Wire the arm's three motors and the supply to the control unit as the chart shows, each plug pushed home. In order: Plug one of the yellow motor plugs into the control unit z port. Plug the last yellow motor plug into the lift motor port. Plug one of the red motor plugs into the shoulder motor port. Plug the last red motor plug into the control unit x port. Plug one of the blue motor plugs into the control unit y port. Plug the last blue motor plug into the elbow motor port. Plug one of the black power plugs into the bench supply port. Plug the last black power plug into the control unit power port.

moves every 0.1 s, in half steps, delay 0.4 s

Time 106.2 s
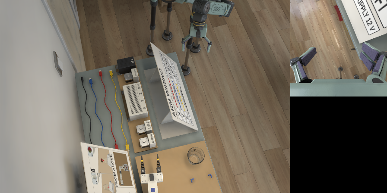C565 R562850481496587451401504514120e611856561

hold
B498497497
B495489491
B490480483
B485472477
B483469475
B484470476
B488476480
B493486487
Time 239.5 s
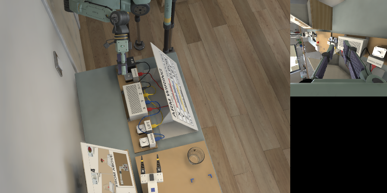C565 R467819433504564424478575562027e397809532

hold
hold
hold
hold
hold
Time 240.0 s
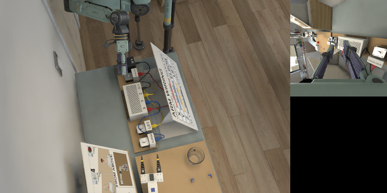C565 R467819433504564424478575562027e397809532

hold
hold
hold
hold
hold
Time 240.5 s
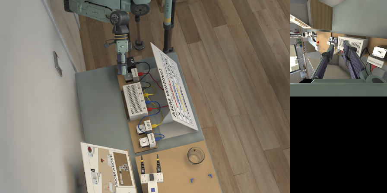C565 R467819433504564424478575562027e397809532

done
